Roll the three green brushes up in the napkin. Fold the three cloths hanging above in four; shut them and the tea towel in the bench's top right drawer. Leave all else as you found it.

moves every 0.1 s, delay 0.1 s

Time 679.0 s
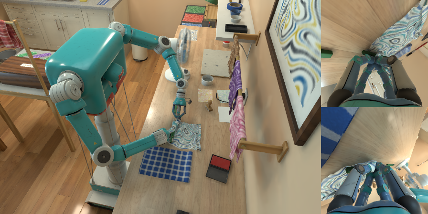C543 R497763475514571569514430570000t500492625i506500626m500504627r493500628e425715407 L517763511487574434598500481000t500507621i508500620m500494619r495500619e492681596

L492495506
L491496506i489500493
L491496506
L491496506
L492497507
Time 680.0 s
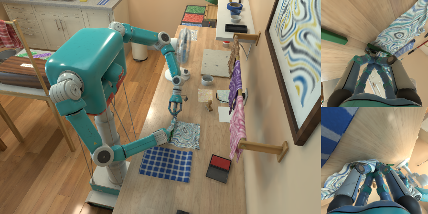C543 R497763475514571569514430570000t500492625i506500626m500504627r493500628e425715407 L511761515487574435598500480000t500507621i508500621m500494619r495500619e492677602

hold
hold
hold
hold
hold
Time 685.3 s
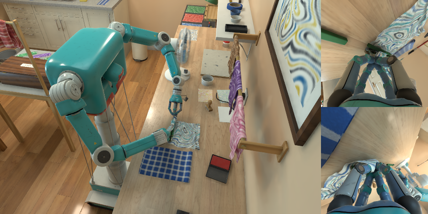C543 R497763475514571569514430570000t500492625i506500626m500504627r493500628e425715407 L511761516487574434598500480000t500507621i508500621m500494619r495500619e492677602

R490502498 L486503510
R491501498 L486502510
R491501499 L486502509
R490502499 L486503508
R488502499 L486504508
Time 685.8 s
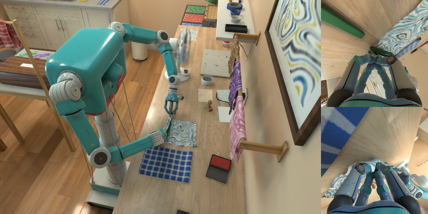C543 R492764474514571569514430570000t500492625i506500626m500504627r493500628e421716405 L504763520487574434598500480000t500507621i508500621m500494619r494500619e490677607

R487502500 L486503508
R486502500 L486503508
R486502499 L486503507
R486503499500500500500 L485503507
R485502499 L486503507
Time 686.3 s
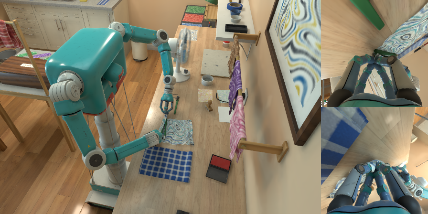C543 R486766474514571569514429569000t500492625i506500626m500504627r493500628e416717403 L497765523487574434598500480000t500507621i508500621m500494619r494500620e488677610

R484501500 L485502507
R483501500 L484501507m500509495
R483500500 L483499507
R482500500 L482499507
R482500501m500476486 L483499507
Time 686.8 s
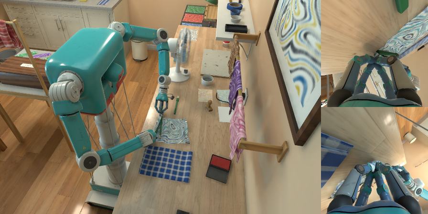C543 R477766476514570570514429569000t500492625i506500626m500504627r493500628e409718402 L488766526487574434598500480000t500507621i507500621m500494620r494500620e489675611

R481500501 L483499506t500492496
R482499500 L482499506
R482500500 L482500506
R482500501 L482500506r510500494
R482499501 L482499507i489500493m500510494
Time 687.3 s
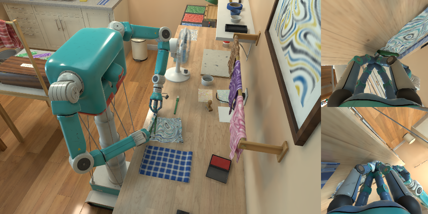C543 R468767478514570570514429569000t500492625i506500626m500504627r493500628e402719400 L479767528487574434598500480000t500507622i507500621m500494620r494500620e493669606

R482499501 L483499507m500510495
R481500501 L483500507
R481500501 L482500507
R483500500 L483499506t500491495e501500497
R489500499 L490499505e500501499
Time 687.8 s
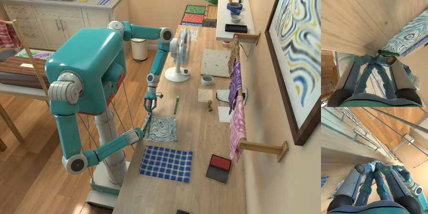C543 R459767480514570570514429569000t500492625i506500626m500504627r493500628e395719400 L469767530487574434598500480000t500508622i507500620m500495620r494500620e496666601

Lm500510494r511500494e500500501
L500499503i488500494
R500499497
Li488500493
hold
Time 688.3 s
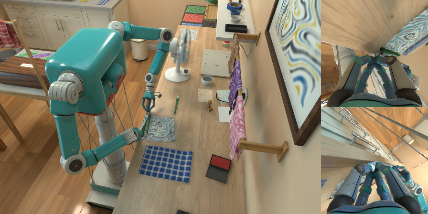C543 R457767480514570570514429569000t500492625i506500626m500504627r494500628e393720399 L467766531486574434598500480000t500508622i507500621m500495620r494500621e496666600

Lt500490494
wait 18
Rm500476486
hold
hold
hold
hold
hold
hold
hold
hold
hold
hold
R502496497 L503496501
R504492497 L505492500
R506490497 L506489500
R506489497 L506489500
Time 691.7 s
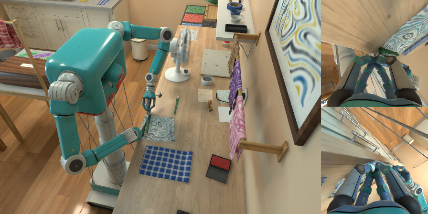C543 R458765480514570570514429569000t500492625i506500626m500504627r494500628e393719399 L468765530486574434598500480000t500508622i507500621m500495620r494500621e497665600

R506489497 L507489500
R507490497 L507489500
R509490497 L509489499
R511490496 L510490499
R512491496 L511490499
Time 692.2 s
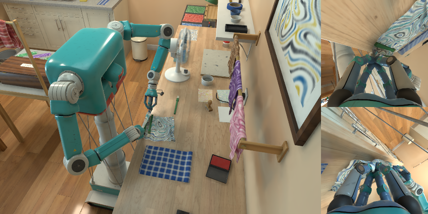C543 R462760479514571569514429569000t500492625i506500626m500504627r494500628e397719398 L472760530487574434598500480000t500508622i507500621m500495620r494500621e497660601

R513491496e508499501 L512490499
R513490496 L512490499
R513491496 L512491499
R513491495 L512491499
R512491496 L512491499
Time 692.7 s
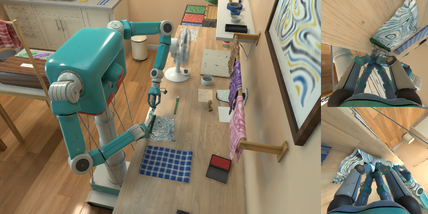C543 R468756478514571569514429569000t500492625i506500626m500504627r494500628e402718398 L477756528487574434598500480000t500508622i507500621m500495620r494500621e496656604

R508494497 L507493500
L503497501500500499500
hold
hold
hold
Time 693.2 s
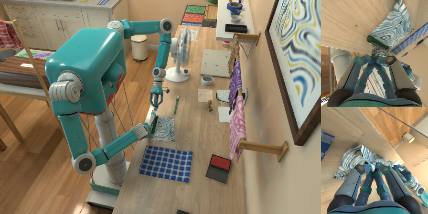C543 R472754477514571569514429569000t500492625i506500626m500504627r494500628e406717398 L481753528487574434598500480000t500508622i507500621m500495620r494500621e496655605

hold
hold
hold
hold
hold
hold
hold
hold
hold
hold
hold
hold
hold
hold
hold
hold
hold
hold
hold
hold
hold
hold
hold
hold
hold
hold
hold
Rm500476486
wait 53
Rm500476486
hold
hold
hold
hold
hold
hold
hold
hold
hold
hold
hold
hold
hold
hold
hold
hold
hold
hold
hold
hold
hold
hold
hold
hold
hold
hold
hold
hold
hold
hold
hold
hold
hold
hold
hold
hold
hold
hold
hold
hold
hold
hold
hold
hold
hold
hold
hold
hold
hold
Rm500476486
hold
hold
hold
hold
hold
hold
hold
hold
hold
hold
hold
hold
hold
hold
hold
hold
hold
hold
hold
hold
hold
hold
hold
hold
hold
hold
hold
hold
hold
hold
hold
hold
hold
hold
hold
hold
hold
hold
hold
hold
R497500500496499496500 L498499501501501497500
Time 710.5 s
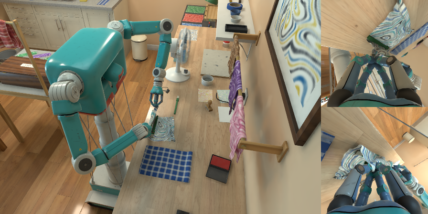C543 R472754477514571569514429569000t500492625i507500626m500504627r494500628e406717398 L481754528487574434598500480000t500508622i507500621m500495620r494500621e496655605

R493501501492497493500 L497500501501502494500
R492502501491496493500 L497500501501503493500
R492502501491496492500 L497500502502503492500
R492502502491496492500 L497500502502503492500
R492503501490497492500 L497500501502503492500e505494483
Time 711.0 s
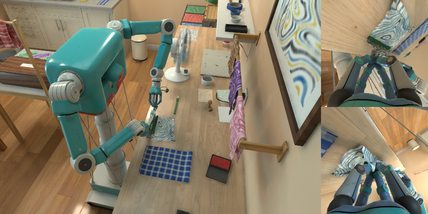C543 R469755478519577561501438578000t500492625i506500626m500504627r494500628e405717398 L479754528492576436597489476000t500508622i507500621m500495620r494500621e499651597

R492503501490497492500 L496500502502503492500
R491502502490496493500 L497500502502503492500
R492503502490496493500 L497500502501503492500e502500489
R492503501490496492500 L497500502501503492500
R492503502490496492500 L497501502502502492500e502501492
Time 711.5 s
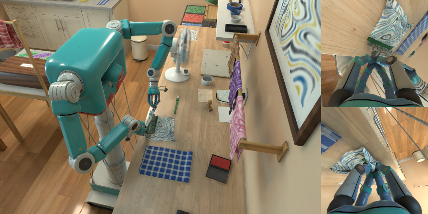C543 R465757479527583549488452587000t500492625i507500626m500504627r494500628e403718400 L478755528500578438593477471000t500507622i507500621m500495620r494500621e502649588

R492504502490496492500 L497501502502502492500
R492505501490497493500 L497501502502502492500e501504493
R492506501490497494500 L497501502502503493500
R493507502490498494500 L497501502503503493500
R493508502490498494500 L497501502503502493500e501503493
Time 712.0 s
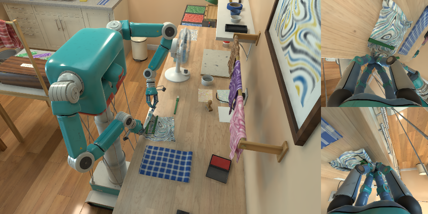C543 R461760480535586537477470592000t500492625i507500626m500504627r494500628e401721402 L476756529507579440587466465000t500508622i507500621m500495620r494500621e502651584

R492508501490497494500 L497502502502502493500
R492507501489497494500 L497502503502502493500
R493508501489498494500 L497502503503502493500e500506493
R493508501490498494500 L498502503503503493500
R493508501490498495500 L497502503503503493500e499508497
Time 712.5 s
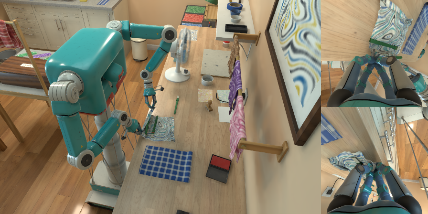C543 R458764482544586524470489595000t500492625i507500626m500504627r494500628e399723407 L475757529515580442581457460000t500508622i507500621m500495620r494500621e502654580

R493508501489497495500 L497502503502502493500
R492509501489497494500 L497501502502502493500
R493508501490498494500 L498501503503502493500e499508496
R495505499493499497500 L499501502
hold
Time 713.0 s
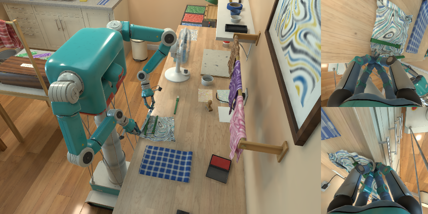C543 R456768483552584512465508593000t500492625i507500626m500504627r494500628e397725411 L473759529521580444573449455000t500508622i507500621m500495620r494500621e502658577

hold
hold
hold
hold
hold
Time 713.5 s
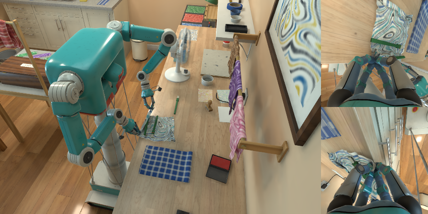C543 R455768483552584512465509593000t500492625i507500626m500504627r494500628e397725412 L473759529521580444573449455000t500508622i507500621m500495620r494500621e502658577

hold
hold
hold
hold
hold
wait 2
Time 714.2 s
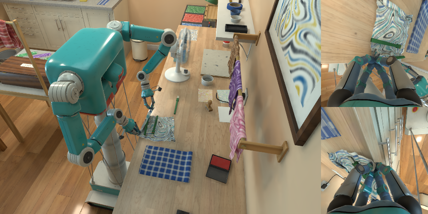C543 R455768483552584512465509593000t500492625i507500626m500504627r494500628e397725412 L473759529521580444573449455000t500508622i507500621m500495620r494500621e502658577

hold
hold
hold
hold
hold
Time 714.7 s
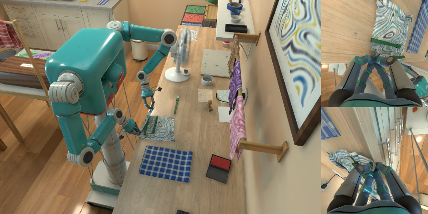C543 R455768483552584512465509593000t500492625i507500626m500504627r494500628e397725412 L473759529521580444573449455000t500508622i507500621m500495620r494500621e502658577

hold
hold
hold
hold
hold
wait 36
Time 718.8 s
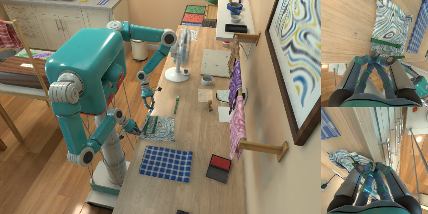C543 R455768483552584512465509593000t500492625i507500626m500504627r494500628e397725412 L473759529521580444573449455000t500508622i507500621m500495620r494500621e502659577

hold
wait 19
Rt500515491i479500487m500478487r525500486
Rt500506495i491500493m500493496r512500493
R498501497t500492498i508500497m500510497r494500497
Rt500486499i517500499m500518497r485500496
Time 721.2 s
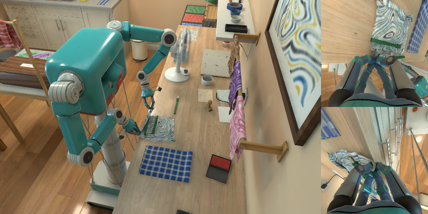C543 R455768483552584512465509593000t500491625i507500626m500504627r493500628e397725412 L473759529521580444573449455000t500508622i507500621m500495620r494500621e502659577

Rt500486499i516500498m500522496r479500497
Ri511500499m500516497r486500497
Rt500497500i504500500m500507499r494500499
hold
Rt500501500
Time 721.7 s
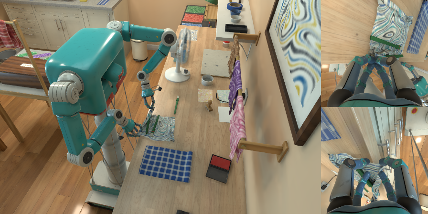C543 R455769482552585511465509593033t500477623i523500623m500523623r477500623e397725412 L473759530522581445573449455000t500507622i507500621m500495620r494500621e502658578

hold
hold
R499499500
R498499500
R497498499
R495497497t500498500i502500500m500502500r498500500
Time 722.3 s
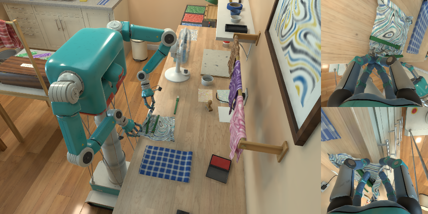C543 R455769482552585511465509593032t500477623i523500623m500523623r477500623e397725412 L473759530522581445573449455000t500507622i507500621m500495620r494500621e502658578

R492497495
R491496493
R491494493
R494491495500500501500
R498488497498498504500
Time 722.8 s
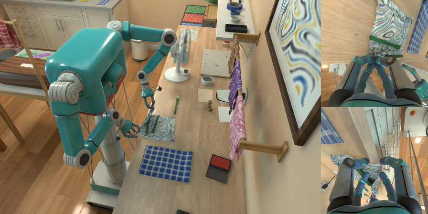C543 R451767479552585511465509593036t500475623i525500624m500525623r475500623e394724409 L473759530522581445573449455000t500507622i507500621m500495620r494500621e502658578

R503485499497496507500
R507484502497496509500
R511486504497496510500
R514489507496495512500
R516492508494494514500
